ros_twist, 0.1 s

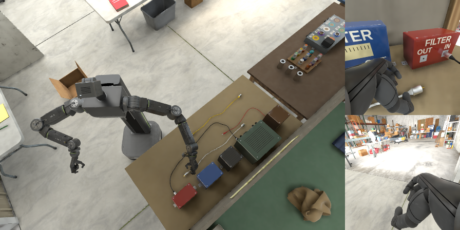R 502 -199 219, 51 50 -70, 70 -71 0, 20, tips 13 17 90, 14 62 92, 5 37 62, -8 33 56, -18 33 50. L 478 578 42, 39 -48 -78, -77 -64 0, 20, tips 13 -17 90, 14 -62 91, 5 -37 62, -8 -34 55, -18 -33 50. Base. Camera 740 626 1674, -41 -10 -91, -2 99 -10

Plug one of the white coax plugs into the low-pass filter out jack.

right_twist: {linear: {x: 0.000, y: 0.000, z: 0.000}, angular: {x: 0.00, y: 0.00, z: 0.00}}
right_gripper: {position: 0.020}
right_thumb: {thumb_x: 0.000, thumb_y: 0.000, thumb_z: 0.000}
right_index: {index_x: 0.000, index_y: 0.000, index_z: 0.000}
right_middle: {middle_x: 0.000, middle_y: 0.000, middle_z: 0.000}
right_ring: {ring_x: 0.000, ring_y: 0.000, ring_z: 0.000}
right_little: {little_x: 0.000, little_y: 0.000, little_z: 0.000}
left_twist: {linear: {x: 0.021, y: -0.028, z: -0.026}, angular: {x: 0.03, y: 0.03, z: 0.00}}
left_gripper: {position: 0.020}
left_thumb: {thumb_x: 0.005, thumb_y: -0.010, thumb_z: 0.000}
left_index: {index_x: 0.000, index_y: 0.000, index_z: 0.000}
left_middle: {middle_x: 0.000, middle_y: 0.000, middle_z: 0.000}
left_ring: {ring_x: 0.000, ring_y: 0.000, ring_z: 0.000}
left_little: {little_x: 0.000, little_y: 0.000, little_z: 0.000}
cmd_vel: {linear: {x: 0.000, y: 0.000}, angular: {z: 0.00}}
